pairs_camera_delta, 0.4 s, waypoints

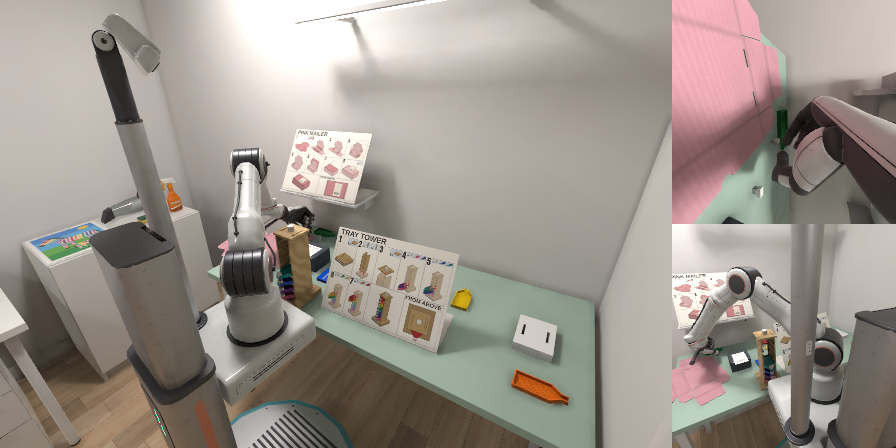R -121 51 1586, 72 65 25, 6 -41 91, 3, tips 25 49 155, 25 84 156, 9 62 105, -14 57 94, -30 56 84. Base. Camera 1561, -5 -91 -42

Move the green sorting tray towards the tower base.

position x=+56 y=-9 z=+59 rotation rx=+0.7 ry=-4.9 rz=-6.5 thumb thumb_x=+0 thumb_y=+0 thumb_z=+0 index index_x=+0 index_y=+0 index_z=+0 middle middle_x=+0 middle_y=+0 middle_z=+0 ring ring_x=+0 ring_y=+0 ring_z=+0 little little_x=+0 little_y=+0 little_z=+0 | base forward=+0 left=+0 turn_left=+0.0
